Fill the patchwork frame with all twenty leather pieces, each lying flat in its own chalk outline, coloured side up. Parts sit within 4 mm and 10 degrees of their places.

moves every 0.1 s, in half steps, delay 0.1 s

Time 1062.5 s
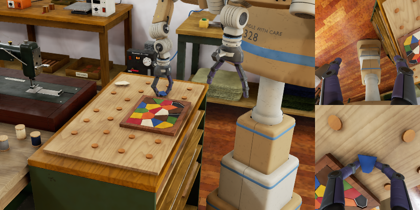C527 R512706689500600500583500555034t500474646i500525647e520591721 L563637556500600500429500571126t500575646i500426647e610560532

Rt500501499i500499499
hold
Rt500503499i500498499
Ri500498500
hold
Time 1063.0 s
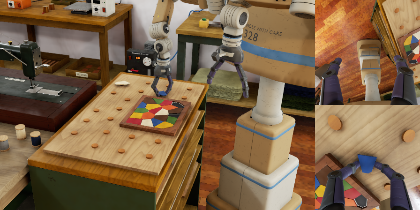C527 R512706689500600500583500555033t500474646i500524646e520591722 L563637556500600500429500571126t500575646i500426647e610560532

hold
R504488501
R504476498500502500500
R505468486500516500500
R509468470500534500500
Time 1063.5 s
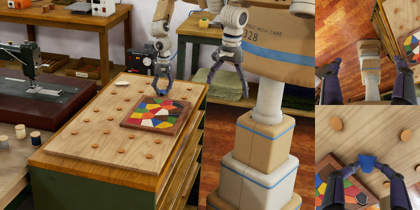C527 R512702688500600500586500552032t500475646i500524647e521590723 L563637556500600500429500571126t500575646i500426647e610560532

R514468447500560500500
R515470429501580499500
R517478417501596499500
R518490416501600501500
R520496414501604501500
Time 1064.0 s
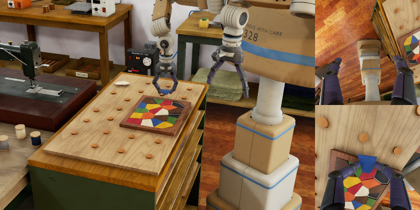C527 R516697670500600500598500482032t500475646i500524647e512594713 L563637556500600500429500571126t500575646i500426647e610560532

R520498414500604500500e441526411
R520498417501602499500
R520496414500604500500
R520496414500604500500
R520498417500602500500
